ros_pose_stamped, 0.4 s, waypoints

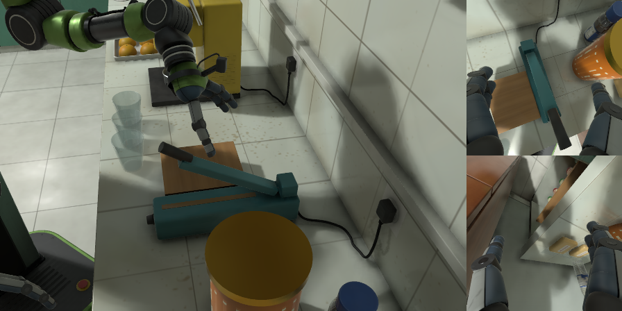R 579 -209 944, 40 1 -92, 11 99 6, 126, tips 0 -75 146, 12 74 147, -12 74 147. L 654 277 1075, 52 16 -84, 37 -93 5, 126, tips 0 84 140, 12 -84 141, -12 -84 141. Camera 1046 -285 1580, -41 64 -65, 84 55 1
right_pose: {position: {x: 0.5793, y: -0.2090, z: 0.9443}, orientation: {x: 0.062, y: 0.977, z: 0.018, w: 0.202}}
right_gripper: {position: 0.1261}
right_thumb: {thumb_x: 0.0000, thumb_y: -0.0748, thumb_z: 0.1456}
right_index: {index_x: 0.0115, index_y: 0.0736, index_z: 0.1467}
right_middle: {middle_x: -0.0115, middle_y: 0.0736, middle_z: 0.1467}
left_pose: {position: {x: 0.6542, y: 0.2772, z: 1.0752}, orientation: {x: -0.941, y: -0.187, z: -0.281, w: 0.031}}
left_gripper: {position: 0.1261}
left_thumb: {thumb_x: 0.0000, thumb_y: 0.0844, thumb_z: 0.1397}
left_index: {index_x: 0.0115, index_y: -0.0835, index_z: 0.1406}
left_middle: {middle_x: -0.0115, middle_y: -0.0835, middle_z: 0.1406}

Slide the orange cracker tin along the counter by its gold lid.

right_pose: {position: {x: 0.5819, y: -0.2032, z: 0.9437}, orientation: {x: 0.062, y: 0.967, z: 0.025, w: 0.246}}
left_pose: {position: {x: 0.7360, y: 0.2034, z: 1.0889}, orientation: {x: -0.922, y: -0.202, z: -0.324, w: 0.058}}
left_thumb: {thumb_x: 0.0000, thumb_y: 0.0855, thumb_z: 0.1390}
left_index: {index_x: 0.0115, index_y: -0.0847, index_z: 0.1399}
left_middle: {middle_x: -0.0115, middle_y: -0.0847, middle_z: 0.1399}
